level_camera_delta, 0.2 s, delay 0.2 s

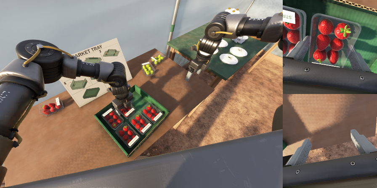R 315 500 492, 0 100 0, 81 0 58, 91. L -100 623 332, 0 100 0, 71 0 71, 83. Base. Camera 662, 0 82 58, 100 0 0

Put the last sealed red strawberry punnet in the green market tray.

R500500500500500500500 L499466500500500500500 B500500500
